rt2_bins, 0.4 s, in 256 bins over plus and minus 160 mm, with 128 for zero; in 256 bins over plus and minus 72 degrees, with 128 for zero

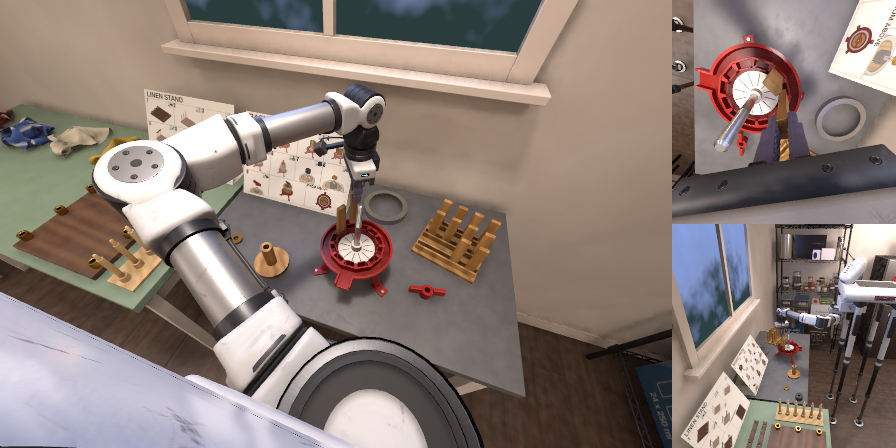R 700 132 249, 0 0 -100, 87 50 0, 11. Base. Camera 242 26 693, 60 21 -77, 33 -94 0

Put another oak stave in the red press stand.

0 128 132 122 128 128 128 255 128 128 128
